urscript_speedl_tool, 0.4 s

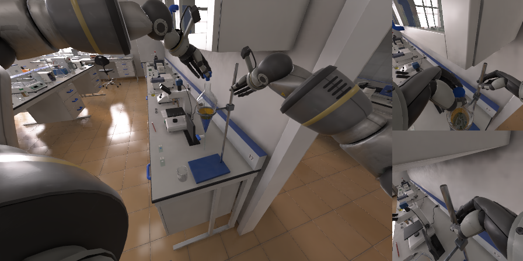R 145 162 513, -58 62 53, 67 0 74, 4, tips 13 31 103, 19 46 105, 4 49 105, -10 41 102, -24 43 92. L 40 97 476, 62 78 -7, -11 0 -99, 20, tips 12 -23 104, 19 -54 106, 3 -57 106, -10 -50 102, -23 -51 92. Camera 607, 0 58 82, 100 0 0

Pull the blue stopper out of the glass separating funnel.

speedl(in_tool([0.000, 0.000, 0.000, 0.00, 0.00, 0.00]), a=5) # right
rq_move(255) # right
set_thumb([-0.007, -0.064, 0.033]) # right
set_index([0.006, 0.040, 0.020]) # right
set_middle([0.000, 0.027, 0.012]) # right
set_ring([0.000, 0.000, 0.000]) # right
set_little([0.000, 0.000, 0.000]) # right
speedl(in_tool([-0.070, 0.046, -0.042, 0.07, 0.00, -0.09]), a=5) # left
rq_move(239) # left
set_thumb([0.000, 0.000, 0.000]) # left
set_index([0.000, 0.000, 0.000]) # left
set_middle([0.000, 0.000, 0.000]) # left
set_ring([0.000, 0.000, 0.000]) # left
set_little([0.000, 0.000, 0.000]) # left
